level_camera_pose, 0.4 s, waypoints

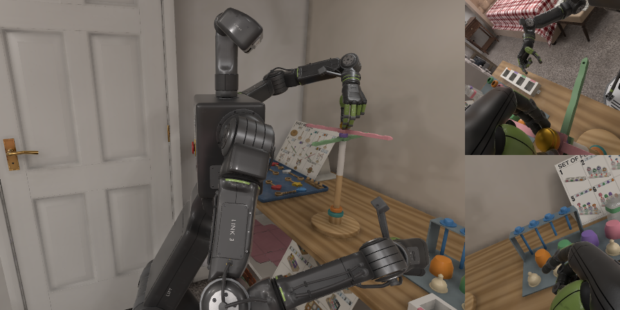R 391 412 662, 7 49 87, 100 -4 -6, 47, tips 15 4 125, 16 89 126, 6 43 74, -10 40 66, -21 39 60. L 398 182 1082, -3 100 6, 10 -6 99, 25, tips 16 -26 125, 21 -67 126, 5 -66 125, -10 -40 66, -21 -39 60. Base. Camera 1383, 0 27 96, 100 0 0
R598603415507549587600496494047t500500500i500500500m500500500r500500500l500500500 L599545520497600506510494599025t500500500i500500500m500500500r500500500l500500500 B500500500

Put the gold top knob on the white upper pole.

Rr500500499 L600545520500600508559493581011t501487497i500510498m500502500l501500500
